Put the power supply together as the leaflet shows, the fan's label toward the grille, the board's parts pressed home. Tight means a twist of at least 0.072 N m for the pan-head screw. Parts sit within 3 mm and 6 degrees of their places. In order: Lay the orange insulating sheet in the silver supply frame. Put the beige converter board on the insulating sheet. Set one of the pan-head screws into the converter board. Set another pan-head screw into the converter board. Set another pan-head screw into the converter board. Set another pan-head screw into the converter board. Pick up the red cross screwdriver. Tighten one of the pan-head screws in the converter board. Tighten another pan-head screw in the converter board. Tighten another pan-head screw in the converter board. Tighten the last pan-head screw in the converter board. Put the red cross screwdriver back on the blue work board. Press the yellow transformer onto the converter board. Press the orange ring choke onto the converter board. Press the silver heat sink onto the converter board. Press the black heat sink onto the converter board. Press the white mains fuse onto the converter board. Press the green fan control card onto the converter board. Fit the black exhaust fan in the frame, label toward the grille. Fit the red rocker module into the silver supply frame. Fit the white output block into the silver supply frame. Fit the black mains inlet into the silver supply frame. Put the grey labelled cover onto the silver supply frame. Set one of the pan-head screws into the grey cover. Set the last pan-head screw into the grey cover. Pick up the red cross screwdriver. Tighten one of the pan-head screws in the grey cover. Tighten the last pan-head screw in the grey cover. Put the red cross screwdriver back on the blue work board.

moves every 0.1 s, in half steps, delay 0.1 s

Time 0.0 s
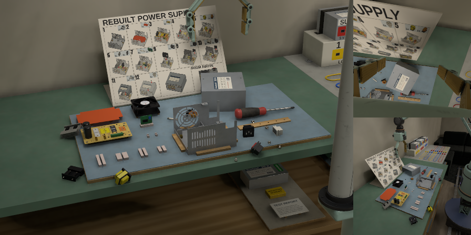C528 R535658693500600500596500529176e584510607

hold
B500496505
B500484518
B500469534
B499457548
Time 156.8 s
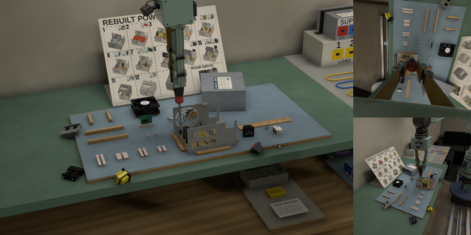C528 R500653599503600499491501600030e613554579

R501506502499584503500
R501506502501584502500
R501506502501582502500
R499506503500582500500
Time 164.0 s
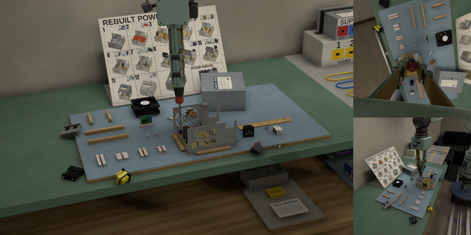C528 R501653599501600498525501597030e615551579

R501506502500582500500
R501506502500582500500
R501506502500582500500
R501506502500580500500
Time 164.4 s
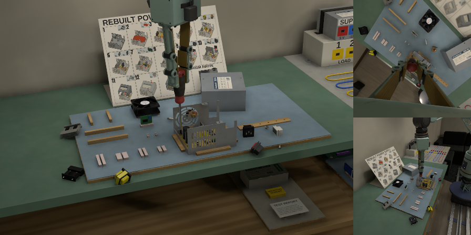C528 R501653600500600498576501565030e615550579

R503506501500580500500
R503506501500582500500
R503506501500582500500
R500506500500582500500
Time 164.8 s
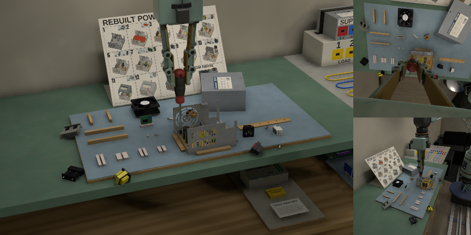C528 R502653600499600498600501509030e617548579

R500506500500580500500
R502506499500582500500
R502506499500582500500
R502506499500582500500
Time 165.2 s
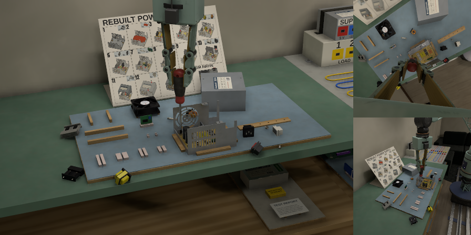C528 R502653599498600499587501451030e618547579

R499506498502582499500
R499506498500582500500
R499506498500580500500
R502502499500568500500
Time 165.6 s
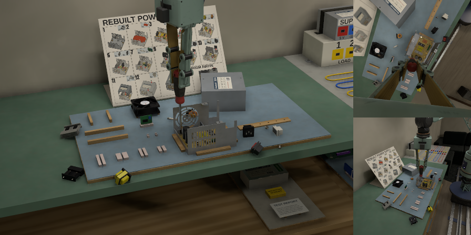C528 R502653599498600500543501410030e618546578

R500496500500538500500
R500490500502500499500
R500490500502458499500
R500496500500430500500
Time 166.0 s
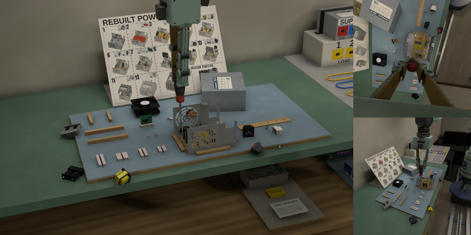C528 R502652599498600501542501409030e618546578

R499498503500422500500
R499498503500422500500
R499500503500422500500
R499500503500422500500
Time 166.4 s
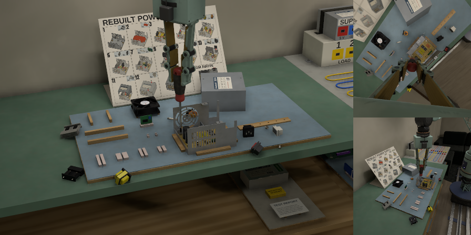C528 R502652599498600500586501449030e618546578

R498498501499422498500
R498498501500422500500
R497502502500422500500
R499500503500422500500
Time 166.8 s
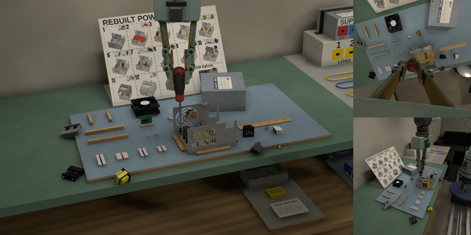C528 R501652600499600499600501506030e617548579

R498502501500420500500
R498500501500420500500
R498500501500422500500
R497500499500422500500
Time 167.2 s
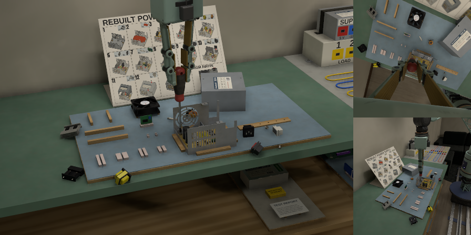C528 R501652600500600498578501563030e616549579

R497500499500420500500
R497500499500418500500
R499498498500418500500
R499498498500420500500
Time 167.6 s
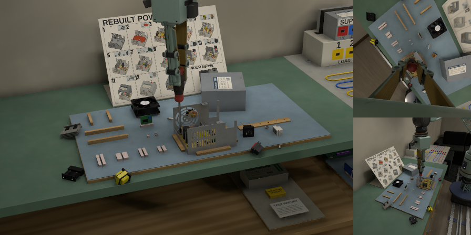C528 R501652600501600498527501596030e615551579

R499500498500420500500
R499502498500418500500
R500500496500418500500
R500498496500420500500
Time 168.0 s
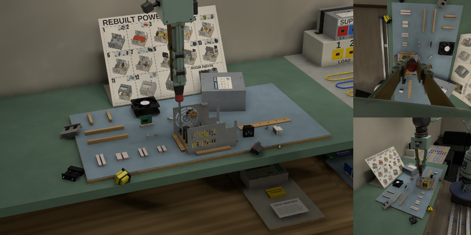C528 R500652599502600499465502594030e614552579

R499500498500418500500
R499500498500418500500
R501500497500418500500
R502498496500418500500
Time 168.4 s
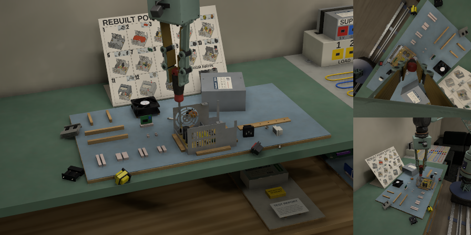C528 R500652599502600500417502555030e614552578

R501500497500418500500
R502500499500420500500
R502500499500422500500
R502498499500428500500
